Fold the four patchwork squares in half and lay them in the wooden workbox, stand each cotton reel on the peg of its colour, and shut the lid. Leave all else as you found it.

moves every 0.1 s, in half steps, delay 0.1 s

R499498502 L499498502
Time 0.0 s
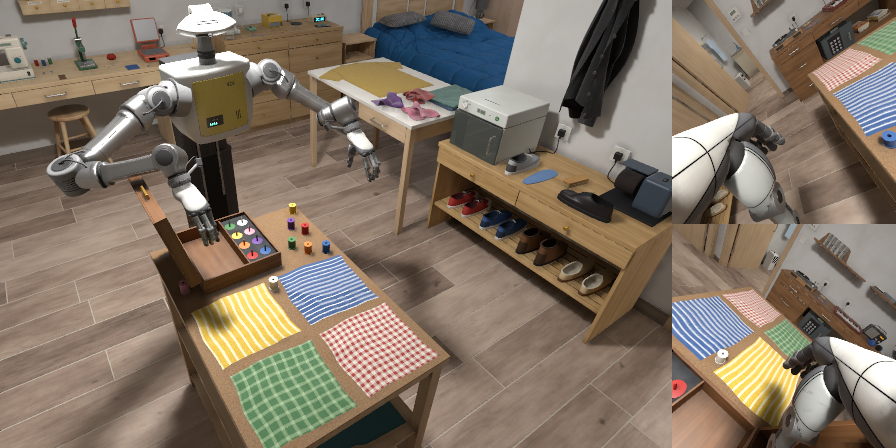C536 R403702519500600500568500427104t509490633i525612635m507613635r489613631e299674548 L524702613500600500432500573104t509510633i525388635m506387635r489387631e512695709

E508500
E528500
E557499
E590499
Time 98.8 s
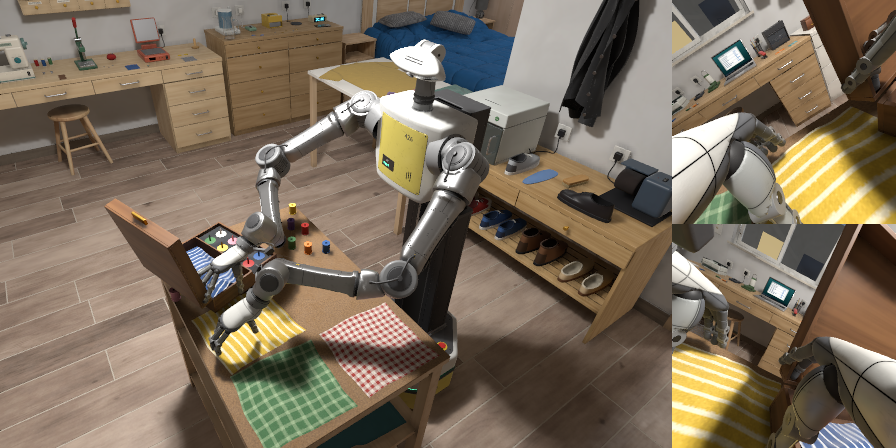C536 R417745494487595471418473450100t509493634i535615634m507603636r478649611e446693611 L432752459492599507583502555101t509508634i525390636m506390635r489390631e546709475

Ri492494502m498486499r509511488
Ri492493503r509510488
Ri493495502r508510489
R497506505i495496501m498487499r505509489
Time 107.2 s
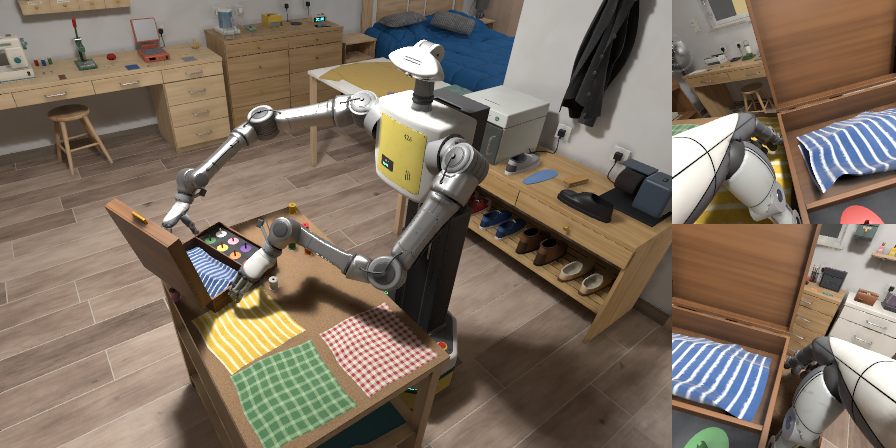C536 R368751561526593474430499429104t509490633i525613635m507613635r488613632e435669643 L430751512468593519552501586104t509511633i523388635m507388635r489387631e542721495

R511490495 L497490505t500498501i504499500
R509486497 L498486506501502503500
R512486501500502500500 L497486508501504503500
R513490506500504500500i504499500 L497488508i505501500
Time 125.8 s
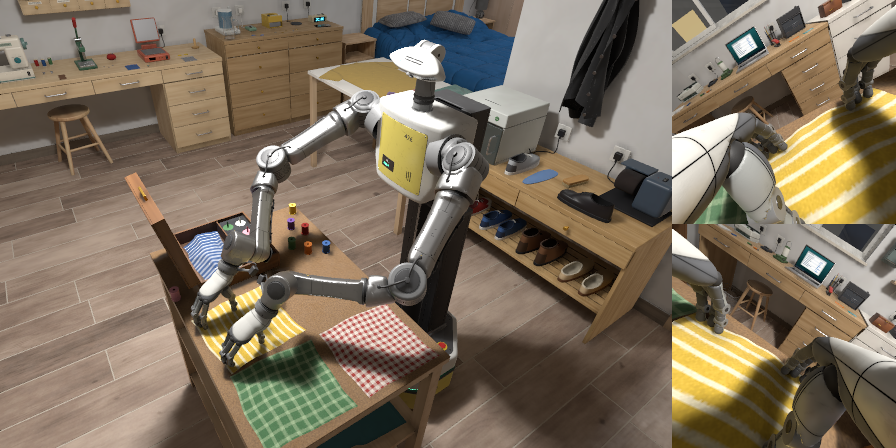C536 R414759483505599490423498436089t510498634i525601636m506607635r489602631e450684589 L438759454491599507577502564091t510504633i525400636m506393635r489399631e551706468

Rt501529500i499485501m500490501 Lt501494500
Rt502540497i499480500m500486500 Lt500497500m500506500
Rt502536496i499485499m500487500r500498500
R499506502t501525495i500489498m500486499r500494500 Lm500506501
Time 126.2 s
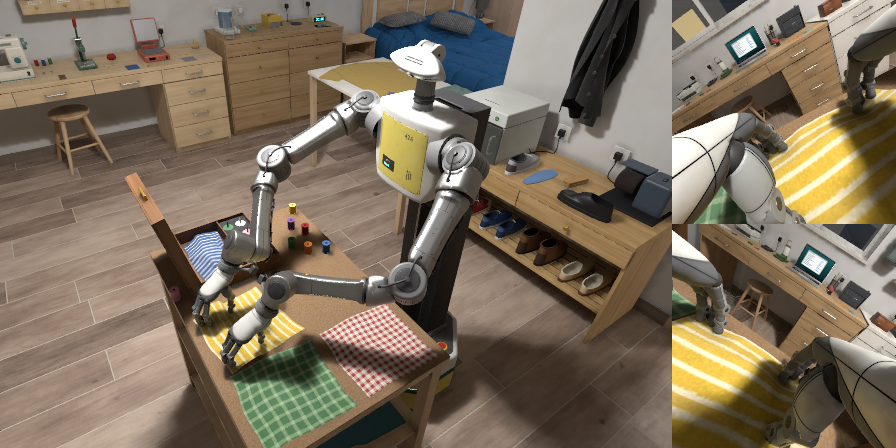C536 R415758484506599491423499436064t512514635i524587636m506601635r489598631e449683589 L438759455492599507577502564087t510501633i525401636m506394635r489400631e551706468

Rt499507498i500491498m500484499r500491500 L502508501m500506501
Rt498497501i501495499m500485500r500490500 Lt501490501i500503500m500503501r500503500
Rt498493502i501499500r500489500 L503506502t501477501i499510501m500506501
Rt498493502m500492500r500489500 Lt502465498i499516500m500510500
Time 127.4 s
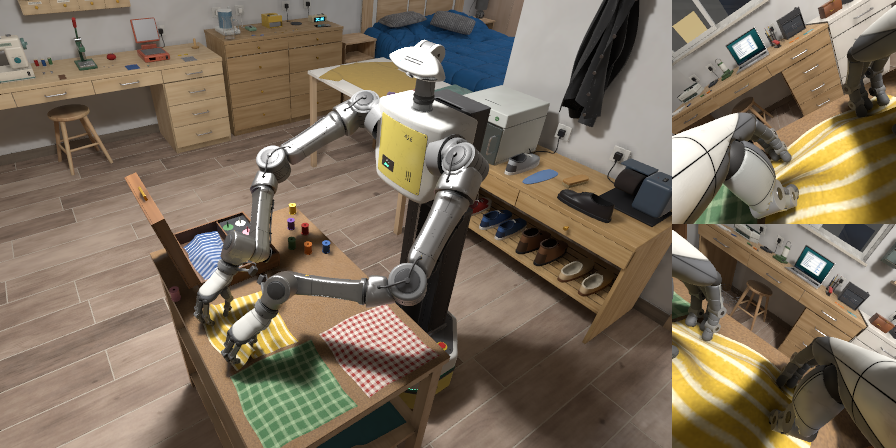C536 R414759483505599490423498436037t515528634i524577635m507585635r489575632e450684589 L438759454491599506577503564039t515472633i524423635m507409635r489419631e551706468

Lt499504501
Li500499500
Lt499504500i500499500m499507499
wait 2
Lt499504501m500506500
Li500499500
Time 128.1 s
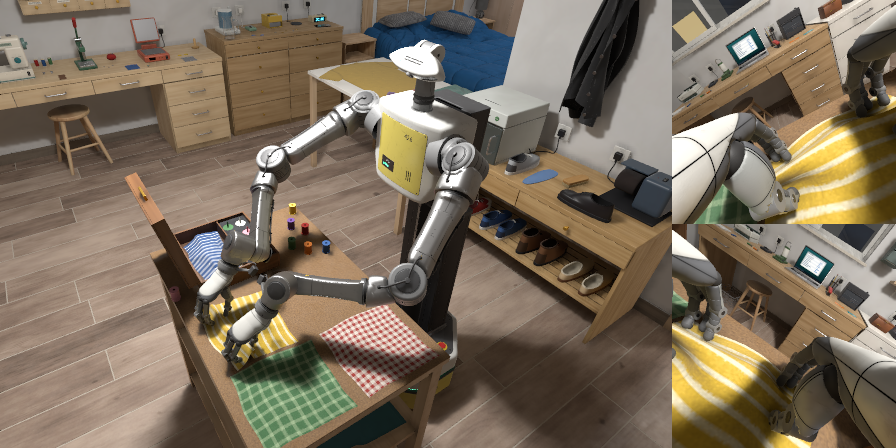C536 R414759483505599490423497436037t515528634i524577635m507585635r489574631e450684589 L438759454491599506577503564042t515474633i525421635m507411635r489423631e552706468

Rt500504499i500496499m499495499 Lt500496500i500503500m500508500
Rt501516496i500490498m499491499 Lt501485497i499510499m499512499
Rt502527491i499484496m499488497 Lt502474492i499516496m499515497
Rt502527490i499485496m500486497r500499500 Lt502473490i499516495m499517497r499502500
Rt501518493i499489497m500487498r500497500 L505506503t501481492i499512496m500515497r499504500
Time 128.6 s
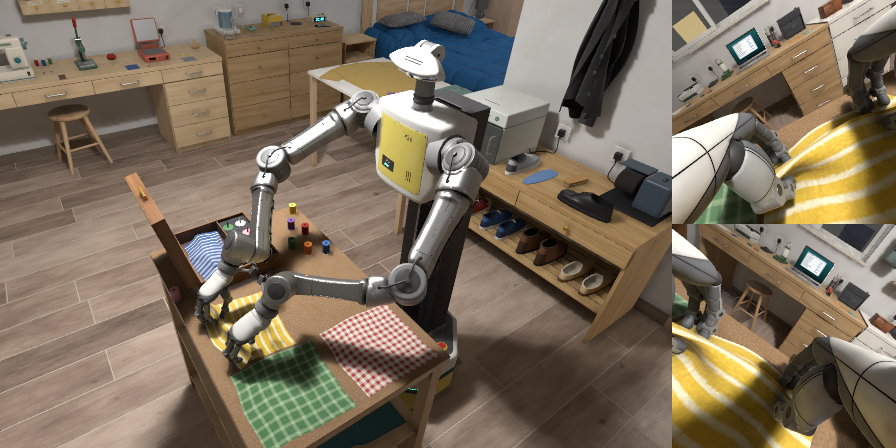C536 R414759483505599490423498436009t518547628i524564632m506580634r489574631e450684589 L438759454491599506577503564014t518456629i524434633m506418634r489423631e552706468

Rt499511496i499492498m500490499r500496500 Lt499490497i499508498m500512499r500506500
Rt500512495i499489497m500494499r500494500 L502504504501500498500t499491497i499509498
Rt500513494i499488496m500495499r500492500 Lt499489496i499511497m500506499r500506500
Rt500514494i499486496m500495500r500492499 L502506504t500488495i499513496m500506499r500507500
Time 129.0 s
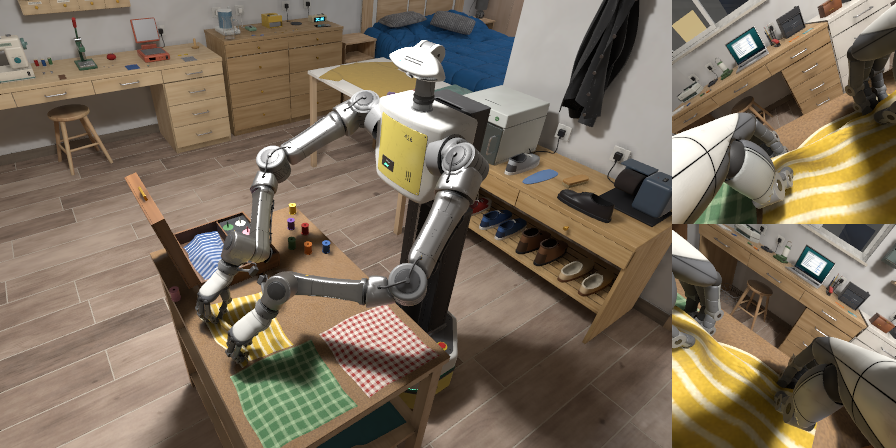C536 R414759483505599490423498436000t519550628i524564633m506568632r489573632e450684589 L438759454491599506577503564001t519450628i524436633m506431633r489427631e552706468

Rt500515493m500495499r500492499 Lt500487494m500506499r500507500
Rt500515493i498486495m500494499r500493499 Lt500486494i498514495m500506499r500507500
Rt501517492i497485494m500494498r500494499 Lt500485493i498514495r500507499
Rt501517492 Lt500485493i498515495m499506498r500507499
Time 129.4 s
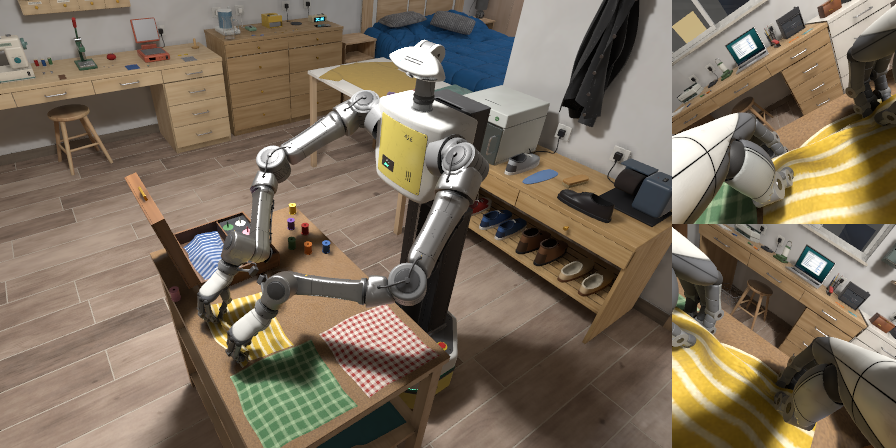C536 R414759483505599490423498436000t519550629i525563634m507567633r489566632e450684589 L438759454491599506577503564000t519450628i524436634m507433633r488429632e551706468

Rt501517492i498484494m499494498r500497500 Lt501484493i499516495r500508499
Rt501517492 Lt501484492m500507498
Rt501518492m499493498 Lt501483492i498516494r500507499
Rt501518491r500498500 Lt501482491i497517493m500507498
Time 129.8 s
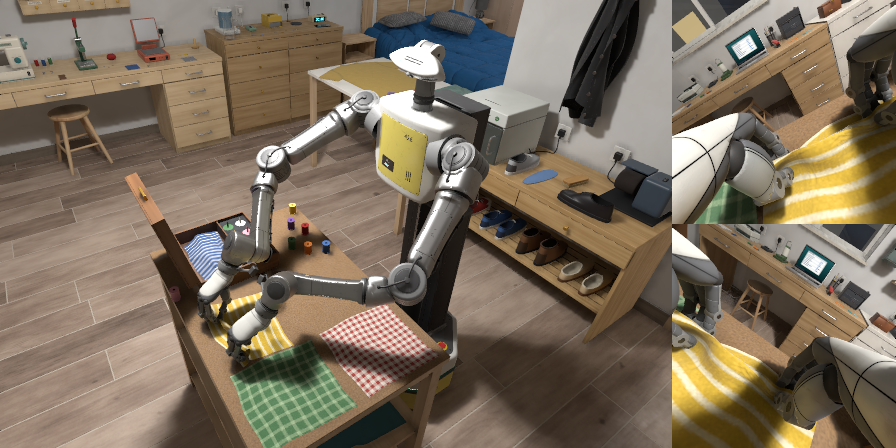C536 R414759483505599490423498436000t519550629i525564634m506567633r489564632e450684589 L438759454491599506577503564000t519450629i525437635m506434633r488432633e551706468

Rt501518491i497483493 Lt501482491r500506499
Rt501519491m500492498 Lt501482491
Rt501519491r500498499 Lt501482491
Rt501519490i498482493 Lt501482491m500507498
R502498504t501519490r500498500 L503502502t501482491
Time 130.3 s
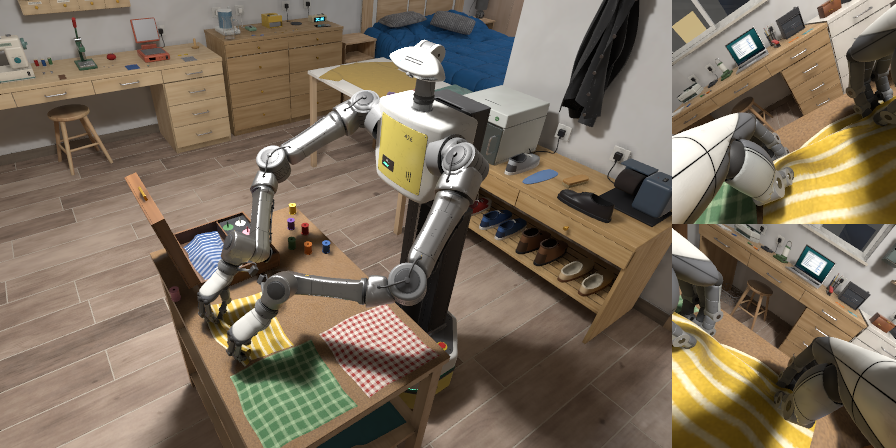C536 R414759483505599490423498436000t519550630i524564635m506566634r489562632e450684589 L438759454491599506577503564000t519450629i524437635m506435634r488435632e551706468

R502488504t501519490 L505490503504500498500t501482491
R502472504t501519490i497482493m500492497 L505474503t501482491i498518493m499508497r500502499
R502454504503500499500t501516492i497484494m500493497 L506456502t501481491r500502500
R504438508502502501500t500509497i497489497m500496499r500499500 L508440506t501485493i498516494m500506498
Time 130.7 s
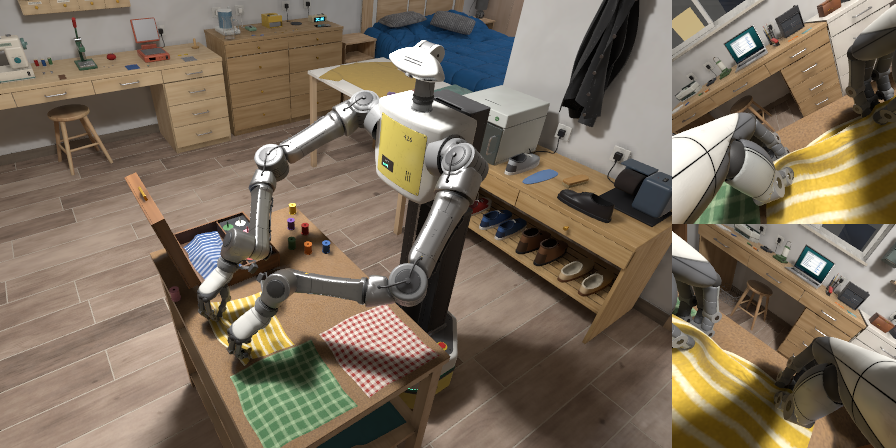C536 R414757483506599491423498436000t519550630i526563635m506565634r489561632e448682590 L438757455492599508577501564000t519450629i525437635m507436634r488439631e552705467

R508428510498502503500t499503499i498492497m500498499 L512430508499500502500t500492497i497511496m500504499
R513426513496502507500t499504499r500499500e478466521 L512424511496502507500t499497500i497508498m500502500
R518428517493504510500t500508497i498489496m500497499r500498500e479470527 L514424512492504509500t499495499i498510497m500503499r500501500
R523428520489504512500t500512496i498487496m500496499e479478534 L517428514489506512500t500491497i498512496m500504499
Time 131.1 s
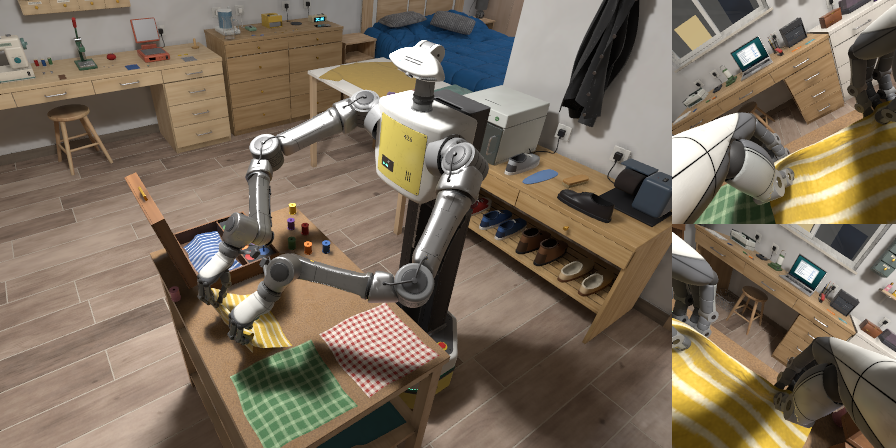C536 R416743485503599490422496437000t519549631i525562635m506564634r489560632e444675594 L440743456490599506577504563000t519451630i525437635m506436634r488440632e554702463

R524428521488504514500t501515494i497486495m500495498 L516430516488506514500t501486494i498514495m500505498r500502499
R524428521487504515500t501518491i497484493m500494497 L515430517489504517500t501483493i498515494m500506498e521490483
R523430520487504515500t502522489i497481492m500492497 L516428516489504517500t502480490i498517493m500507497
R519432522489504517500t502523488 L514428519489504517500t502477488i497519491m499508496r500501500
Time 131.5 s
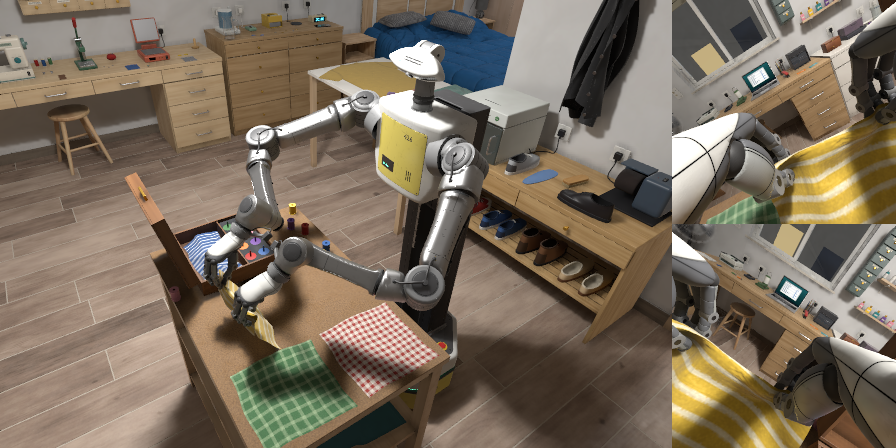C536 R420728488492598481421482441000t519549631i525562635m506563634r489558632e440671602 L443728458480598498578517560000t518451631i525438636m507437634r488442631e560700459

R516430526489504517500t502523488i496481492e489482524 L513428521487504515500t502477488
R515430527488504518500t502523488m499492497r500499500e489482527 L509430526486504517500t502477488i496519492
R513430531487504520500t502524488e490486529 L508430527487504520500t502477488
R511438529488504518500t502524488i494482492e492492526 L506436526487504520500t502477488
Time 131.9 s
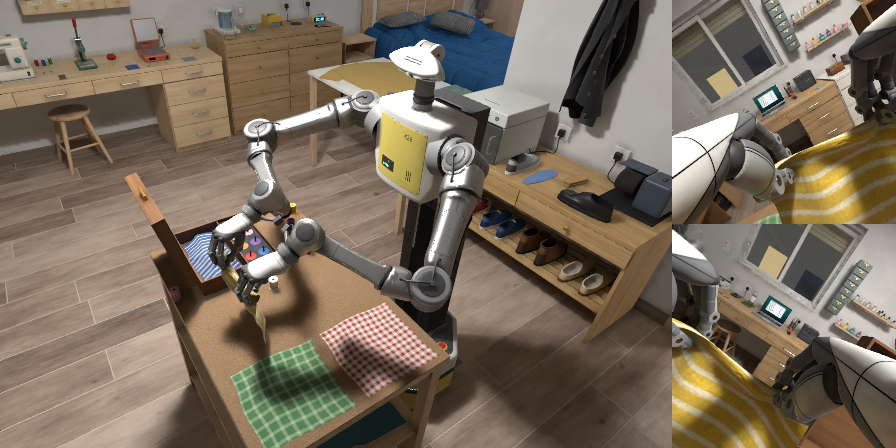C536 R423711493477593472423465446000t519550631i527560635m506562634r489558632e437668609 L445712462466593489577534554000t519451631i526438635m506438634r488442631e563698456

R509446526489504517500t502524488i494481492m500492497r500499500e495494518 L506446523489504517500t502477488
R507458522491502513500t502524488e496496517 L504458519491504513500t502477488r500501500
R505470518493502510500t502524487i498478491e498498511 L503468517493502510500t502480491i496517493m500507498
R502482511496500507500t502524487r500499499 L502482511496500507500t501484493i496515494m500505498
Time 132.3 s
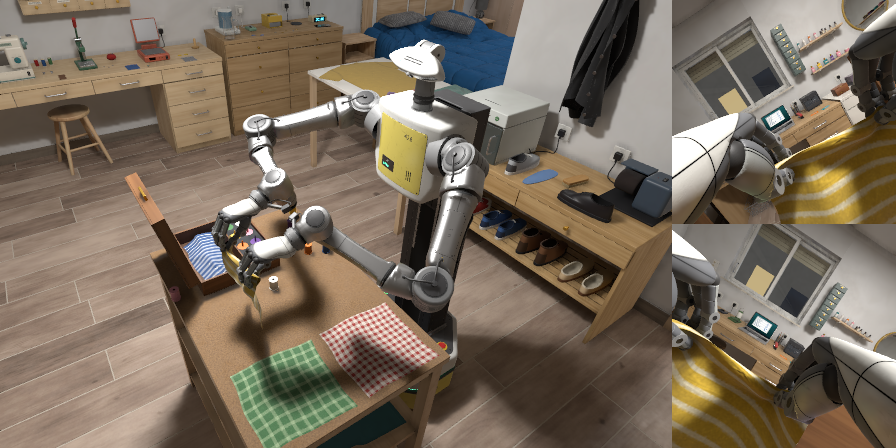C536 R424700498466588465427453451000t519551632i522564636m505559634r489557632e436666614 L445701466455588483573547549000t519451631i526438636m506438634r488443631e564698456

R501490506498500503500t501516492i501481493m501497498 L501490506t500492497i497511496m501503499
Rt500509496i501486495m501499499 Lt500493498
Rt500507498i500487496m501499500 Lt500493497
R502500501t500507498 Lt500492497
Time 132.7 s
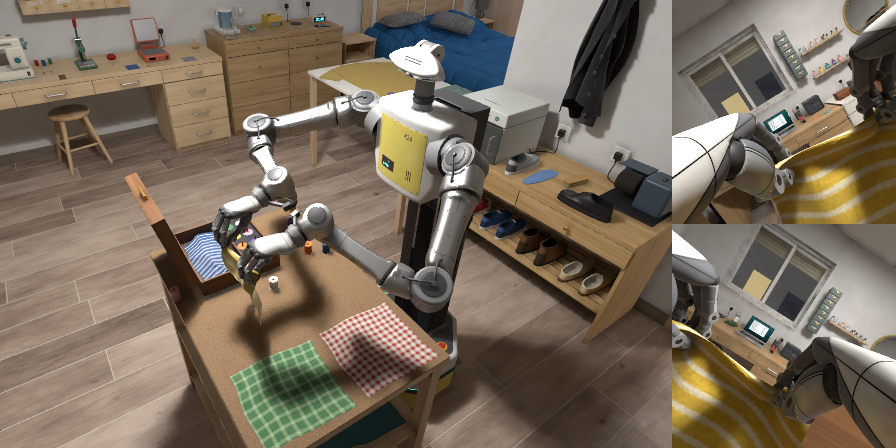C536 R424699499464586464428450452000t519550632i525563636m506560634r489556631e435666615 L445699467454587482572549549000t518452632i526438636m507438634r488443631e564699456

Rt500507497m500498499 Lt500492497
Rt500508497i498487496m500497499r500499500 Lt500492497
R502500501t500508497 Lt500492497
Rt500509497 Lt500492497
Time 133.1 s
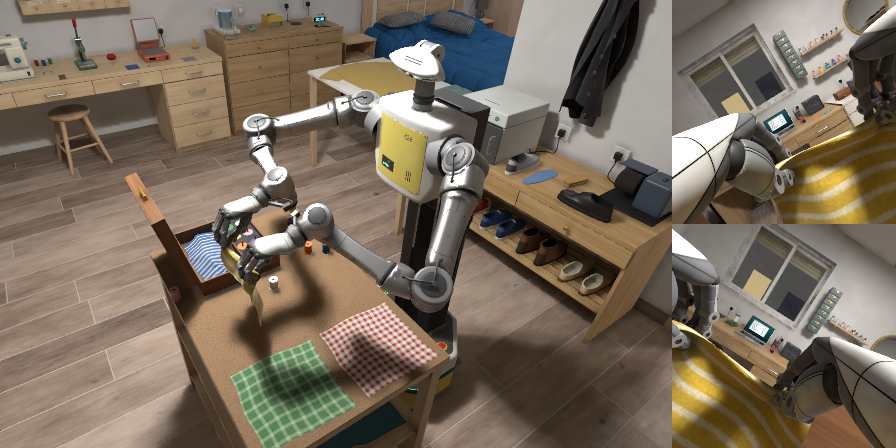C536 R424699499464586464428450452000t519550632i525562637m506560635r489556631e435666615 L445699467454587482572549549000t518452632i526439636m507438634r488443631e564699456

Rt500509496i498487495 Lt500492497
Rt500510496r500499500 Lt500492497
Rt500510496m500497498 Lt500492497
Rt500510496 Lt500492497
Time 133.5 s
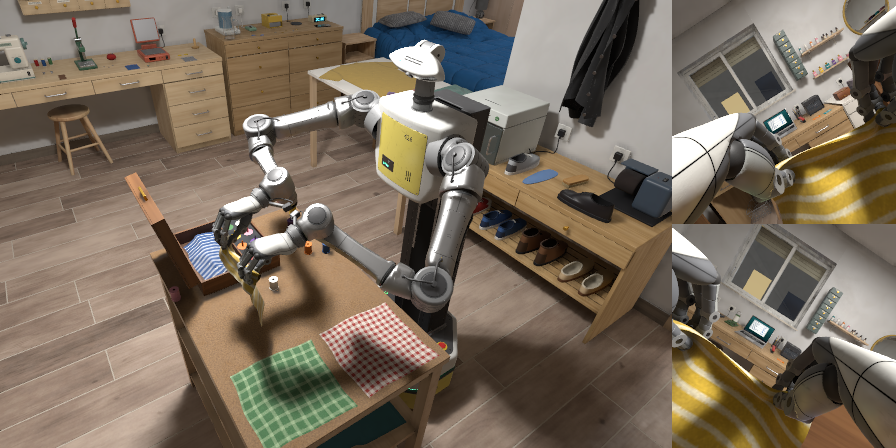C536 R424699499464586464428450452000t519549632i526561636m507560635r489554631e435666615 L445699467454587482572549549000t518452632i526439636m507438634r488443631e564699456

R499496504t500510496 L501498503t500492497
R494494513499500502500t500510496 L494498513499500502500t500492497
R484490523498500503500t500510496 L486498524497500505500t500492497
R474488535497500505500t500510496 L477496538496500507500t500492497
R466484547494500508500t500510496e492492550 L467496548494502508500t500492497
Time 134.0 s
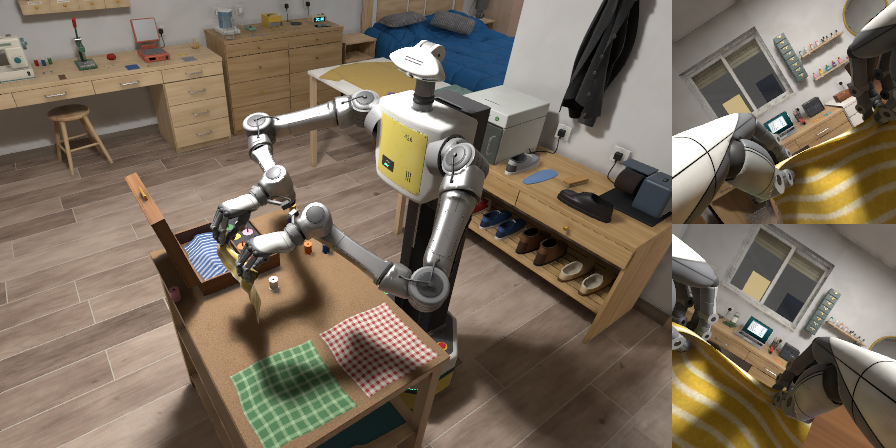C536 R423698501463586464428449452000t519549632i526561636m507560635r489554631e435666617 L444699469452586481572550548000t518452632i526439636m507438634r488443631e562700458

R458482558494500508500t500510496e492490565 L458496561492500509500t500492497e450512534
R451482566493500510500t500510496e496492574 L453496570492500509500t500492497i498510497e441510540
R450488570494500508500t501511495i497487495m500496498e499496579 L451496573493500510500t500492497e440510546
R449496572494500508500t501512495e502498579 L451498573494500508500t500491497e440510549
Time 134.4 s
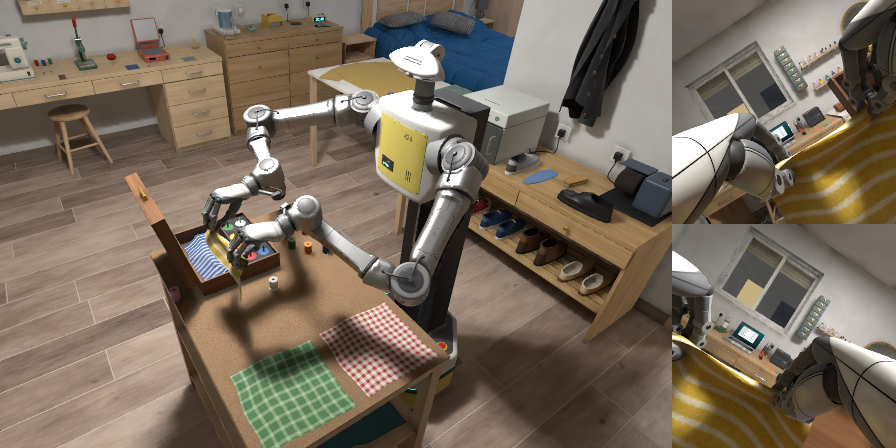C536 R414695512458582461431443455000t519549632i526561636m507560635r489554631e434664631 L435699481447582477569557545000t518452632i526439636m507438634r488443631e552702464

R449496572496500507500t500510497m499497499e506496577 L452498571496500507500t500491496i498510496r500501500e442506550
R452500571497500505500t501512495m499496498e509496576 L452500571496500507500t500491496e442504553
R452498571497500505500t500510496m500497498e511494573 L452498571496502507500t500490496e444500554
R452498571496500507500t501511495m500496498e515494571 L452500571497502505500t501489496i498511496m499504499e444498554
